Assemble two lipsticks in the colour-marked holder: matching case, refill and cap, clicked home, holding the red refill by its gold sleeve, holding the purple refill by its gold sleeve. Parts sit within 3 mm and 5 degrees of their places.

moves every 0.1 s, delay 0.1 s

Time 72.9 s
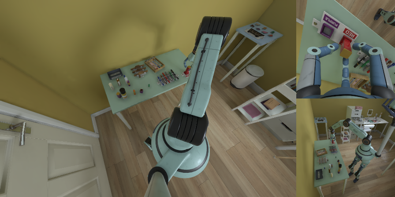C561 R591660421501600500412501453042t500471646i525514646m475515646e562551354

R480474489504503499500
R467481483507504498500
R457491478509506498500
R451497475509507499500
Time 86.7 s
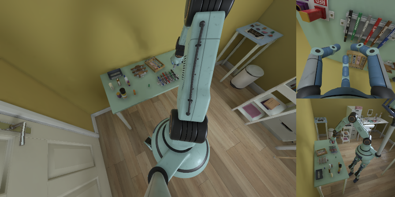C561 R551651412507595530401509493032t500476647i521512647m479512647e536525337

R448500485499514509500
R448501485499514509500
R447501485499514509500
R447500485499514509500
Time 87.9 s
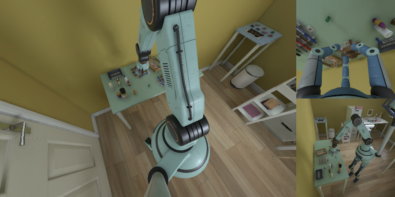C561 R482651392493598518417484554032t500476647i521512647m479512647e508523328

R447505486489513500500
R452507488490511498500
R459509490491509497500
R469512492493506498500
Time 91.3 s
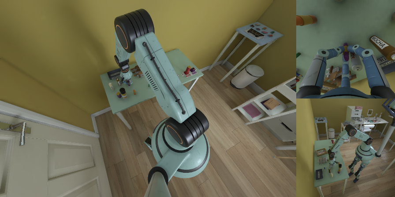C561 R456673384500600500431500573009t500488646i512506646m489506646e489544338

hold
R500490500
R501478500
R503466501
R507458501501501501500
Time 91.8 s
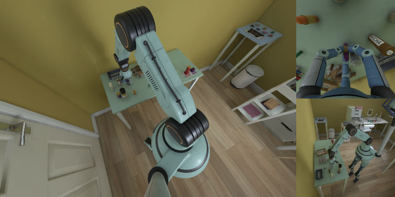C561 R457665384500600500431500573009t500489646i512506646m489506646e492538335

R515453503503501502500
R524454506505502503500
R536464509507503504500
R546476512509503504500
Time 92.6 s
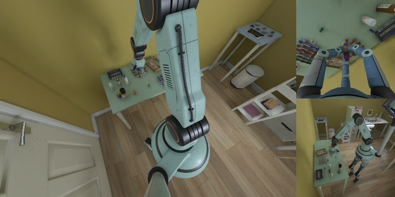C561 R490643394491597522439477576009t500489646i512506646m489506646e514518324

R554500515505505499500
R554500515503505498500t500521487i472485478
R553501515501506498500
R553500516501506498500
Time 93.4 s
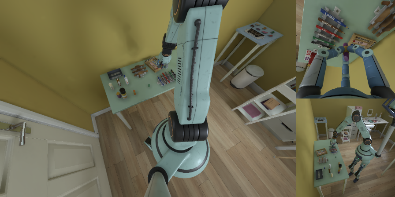C561 R534643407499596528451475583009t500489646i512506646m489506646e532519330

R553500515500506497500
R554500516500506497500
R554500516500505498500
R553500516499505498500
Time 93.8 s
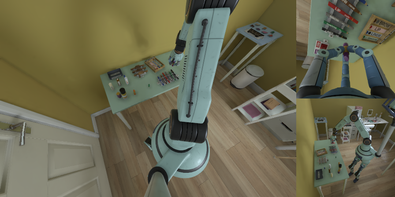C561 R560643415504596528458476588009t500489646i512506646m489506646e541523336

R554500516497506499500
R554500516495505500500
R555499516492505501500
R555500517490505502500
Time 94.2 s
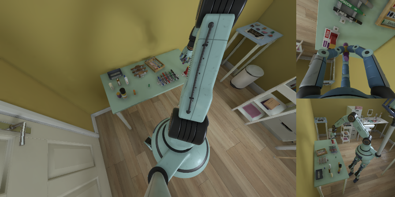C561 R581643421506597522464481591009t500489646i512506646m489506646e553532343

R553506517489505503500
R550514516489504503500
R540523513491503503500i471486478
R527529509494502502500
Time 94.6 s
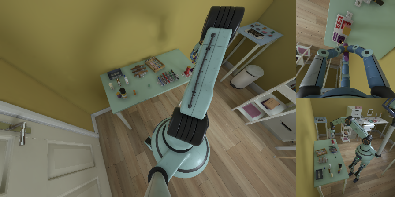C561 R605649428501600503471497596009t500489646i512507646m489506646e568554353

R514528505497501501500
R505522502
R501515501500500500500
R500509501
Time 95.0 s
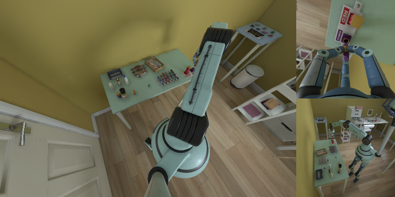C561 R608659429500600500472500596009t500489646i512507646m489506646e572565356

R500505501
hold
R500501500
R500500500
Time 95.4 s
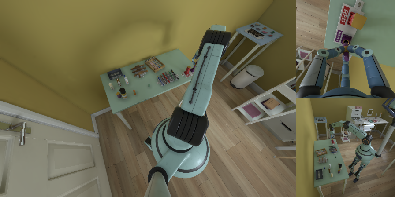C561 R608661429500600500472500596009t500489646i512507646m489506646e572566357

hold
hold
R500504499502500500500
R500508498503500501500
R500510499
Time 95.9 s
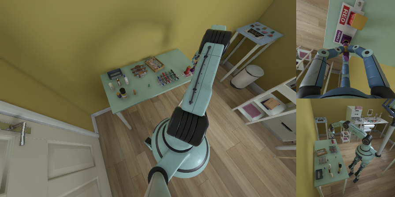C561 R608663429499600503472497596009t500489646i512507646m489506646e572565356

R500513500m528485478
R499514500
R500515500
R500515500
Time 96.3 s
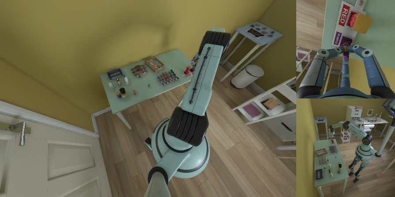C561 R608668429499600503472497596009t500489646i512507646m489506646e573568357

R500514500
R500510500
R500509500
R500509500
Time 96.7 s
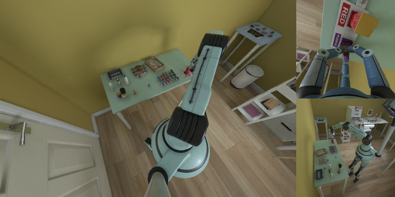C561 R609671430499600503472497596009t500489645i512507646m489506646e573570358

hold
Ri473484479m527484479
hold
R500508500
R500502500
R500496500
R500494500
R500493499
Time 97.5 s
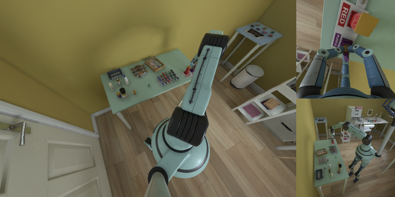C561 R608670429499600503472497596009t500489646i512506646m489506646e573569357

hold
R500499500
hold
hold
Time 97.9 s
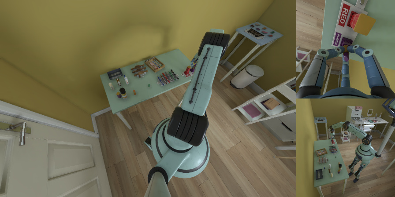C561 R608669429499600503472497596009t500489646i512506646m489506646e573569357

R500504500
R500507500t500516491i479488486m522488486
R500505500t500506497i492496496m508495496
Rt500499500i501500500m499500500
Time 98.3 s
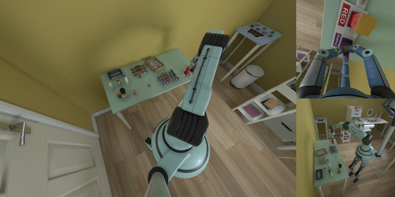C561 R608671429499600503472497596010t500489646i512507646m489507646e573570357

Rt500497500i502501500m497501500
R500501500t500495500i504502500m496502500
Rt500484500i513508500m487507500
Ri512507500
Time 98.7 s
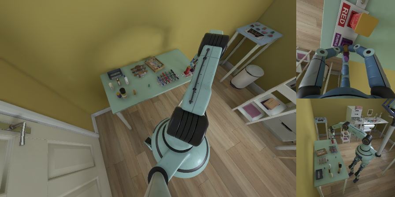C561 R608671429499600503472497596024t500480646i518510646m482510647e573570358

Rt500491500i508505500m492505500
hold
hold
hold
Ri499500500
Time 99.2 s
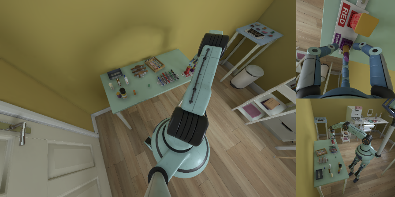C561 R608671429499600503472497596042t500471646i525515646m475515647e573570358

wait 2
R500490500
R500479500
R499467499
R495461497501500500500
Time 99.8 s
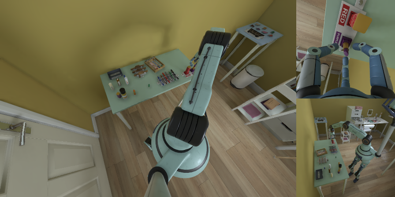C561 R608663429499600503472497596042t500471646i525515646m475515647e572565356

R483459492505500498500
R469464486508500496500
R458472482510499496500
R453482479511499497500
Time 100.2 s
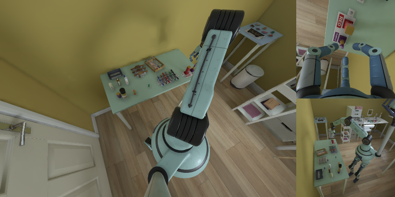C561 R594646423504599517471485595042t500471646i525515646m475515647e562541347

R451490477510499498500
R450494477508499498500
R450497477506500500500
R450499477504500501500
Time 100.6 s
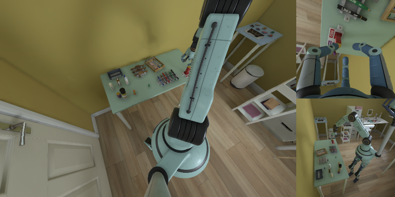C561 R572643413506596529470474592042t500471646i525515646m475515647e548525336

R450500478502499502500
R450501479501498503500
R449501478499499503500
R450500478498499503500
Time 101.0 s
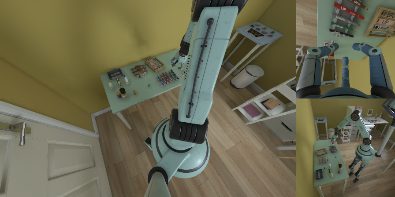C561 R550643403503595530470473591042t500471646i525515646m475515647e537518329

R450500479499499504500
R451500479499499504500
R450500479498499503500
R449500479498499503500
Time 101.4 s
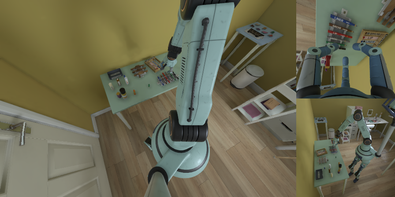C561 R528643394499596528470473591042t500471646i525515646m475515647e529514323

R450500479498498504500
R451500479498498504500
R450500479498499504500
R450500479499499504500
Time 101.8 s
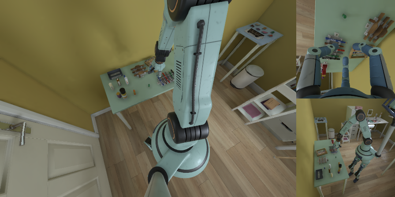C561 R507643384493596526469473591042t500471646i525515646m475515647e521512318

R451500479499499503500
R450500479498499503500
R450500479497499504500
R450500479497498504500
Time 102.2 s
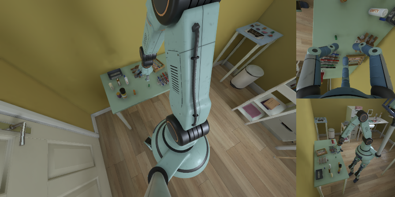C561 R485643374489597523469474592042t500471646i525515646m475515647e514512314

R449500479496498502500
R450499480495499501500
R450500480493499500500
R450500480492499498500
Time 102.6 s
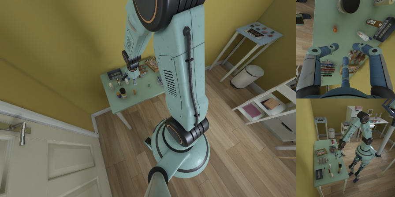C561 R466643366488598516468481593042t500471646i525515646m475515647e506514312

R450500480492499496500
R451502481491500495500
R455512482492500494500
R462524485493499495500
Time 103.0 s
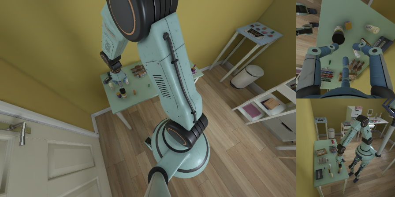C561 R445645357497600504467495594042t500471646i525515646m475515647e494521314

R477532492496499497500
R489535496498500499500
R497530499499500500500
R499522500
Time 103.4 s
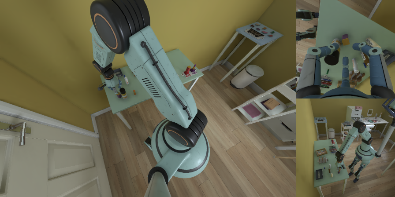C561 R439660354500600500466500594042t500471646i525515646m475515647e484531319

R500514500
R500509500
R501504500
R500502500
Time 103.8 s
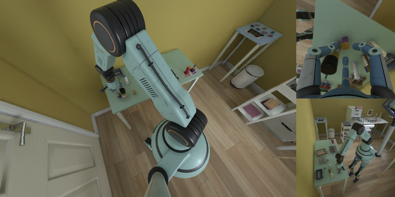C561 R439664354500600500466500594042t500471646i525515646m475515647e482533320

R500501500
hold
hold
R500502500500497500500
R500504500500494500500
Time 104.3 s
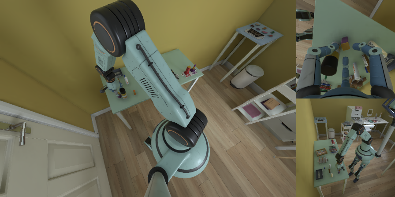C561 R439664354500600500465500594042t500471646i525515646m475515647e482533320

R499506499500491500500
R499508499500489500500
R500513499500493500500
R500518499
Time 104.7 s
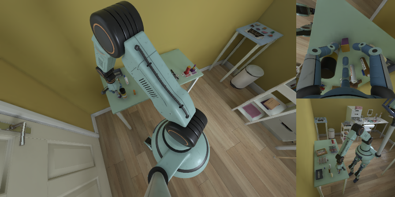C561 R438667354500600500453500588042t500471646i525515646m475515647e480536322

R500516500
R500510500
R500505500
R500502500
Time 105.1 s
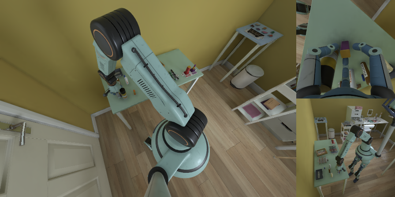C561 R438673353500600500453500588042t500471646i525515646m475515647e478539323

hold
hold
Rt500504500i496497500m505497500
hold
Rt500504500i496497500m505497500
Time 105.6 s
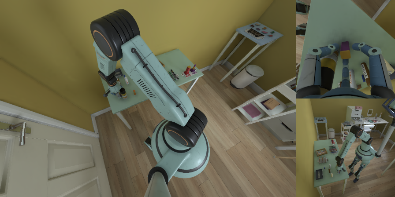C561 R438673354500600500453500588035t500474646i522513646m478513647e478539323

Rt500504501i496498500m505497500
Rt500504501i496498500m505497500
Rt500505500i496498500m505497500
Rt500506500i496498500m505497500
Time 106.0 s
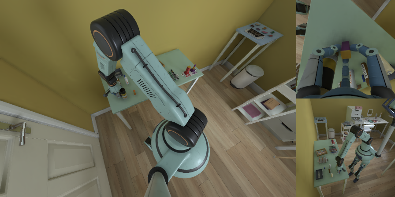C561 R438673354500600500453500588026t500479647i518511647m483510647e478539323

Rt500504498i496498498m504498498
Rt500509496i488493494m512494494
Rt500514493i481488489m518490489
Rt500516492i480487488m520489488
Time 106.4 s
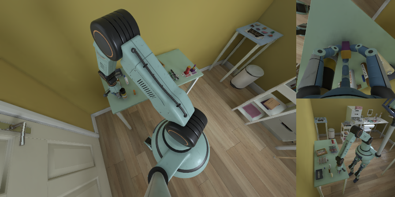C561 R438673354500600500453500588021t500481646i517510646m485508646e478539323

Rm518490489
Rm518491489
hold
hold
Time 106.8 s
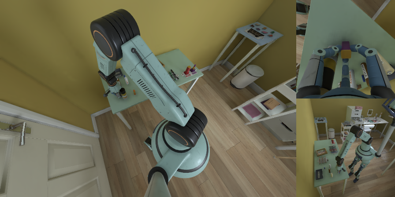C561 R438673354500600500453500588020t500481646i517510646m486508645e478539323

R500490500
R500478500
R500465500
R501457500i480487488m517492491
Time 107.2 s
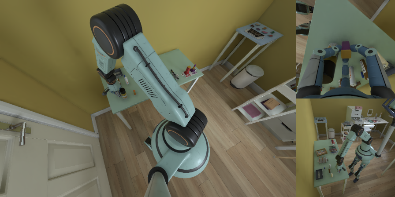C561 R438665354500600500453500588020t500481646i517510646m486508645e482533320

R501450500
R501445500
R502444500500500500500
R503444501
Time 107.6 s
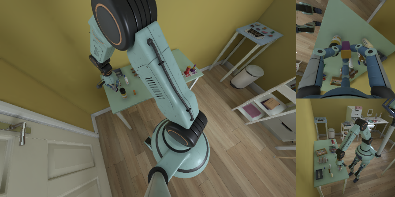C561 R439642354499600500453499588020t500481646i517510646m486508646e491521313

R504444502501500501500i481486487m518492490
R507444503
R512447504502501502500
R518452507504502503500
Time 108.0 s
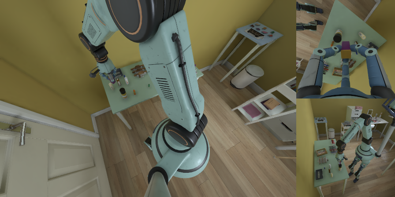C561 R443615355496600503454495588020t500481646i517510646m486508646e503512304

R533471513506503506500
R546490519508504508500
R552499521510504507500
R553501521510505506500
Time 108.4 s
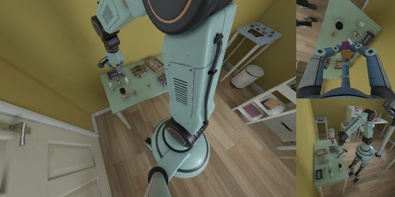C561 R462610364486598516460479589020t500481646i517510646m486508646e517505296

R552501521508505503500
R551500522507505501500i481486488m517493491
R551501522505506500500
R552501522503506499500
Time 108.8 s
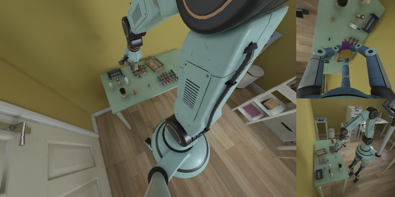C561 R485610374484595526468470590020t500481646i517510646m487508646e524502291

R551500522502506497500
R552500523502506497500
R551500523501506497500
R551500523501507497500
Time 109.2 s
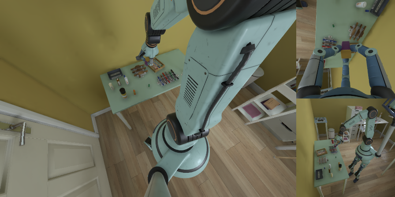C561 R504609383489595529474469592020t500481646i517510646m487508646e526503293

R552501523501507497500
R551501522501506497500
R551500522500506497500
R552500523501507497500
